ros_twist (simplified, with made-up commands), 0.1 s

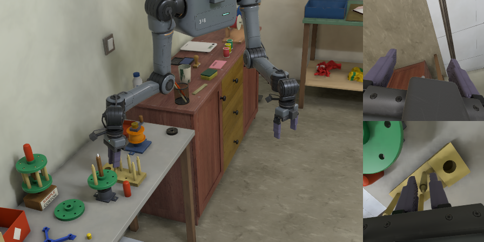R 140 -610 88, 0 -17 -98, -100 0 0, 24. L 459 61 97, 0 0 -100, 0 -100 0, 94. Base. Camera 1514 -1219 1092, -71 50 -49, 60 79 -7

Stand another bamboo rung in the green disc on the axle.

right_twist: {linear: {x: -0.001, y: 0.000, z: -0.003}, angular: {x: 0.00, y: 0.00, z: 0.00}}
right_gripper: {position: 0.000}
left_twist: {linear: {x: 0.000, y: 0.000, z: 0.000}, angular: {x: 0.00, y: 0.00, z: 0.00}}
left_gripper: {position: 0.094}
cmd_vel: {linear: {x: 0.000, y: 0.000}, angular: {z: 0.00}}
